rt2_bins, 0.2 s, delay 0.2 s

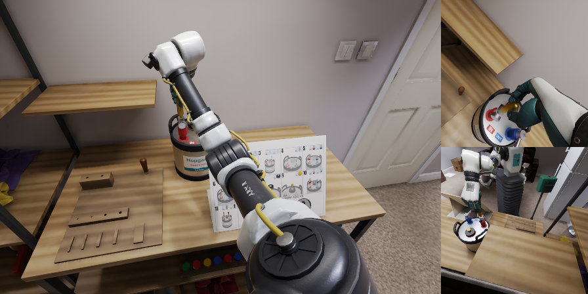R 542 -562 351, 0 0 -100, 85 -53 0, 14, tips 14 32 124, 24 61 125, 6 63 125, -10 42 57, -22 41 52. Base. Head -56 38. Camera 53 -78 699, 42 -65 -63, -83 -56 2

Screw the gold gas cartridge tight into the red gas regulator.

0 128 128 128 128 128 49 254 128 128 128 128 128 128 128 128 128 128 128 128 128 129 127 128 128 128 128 128
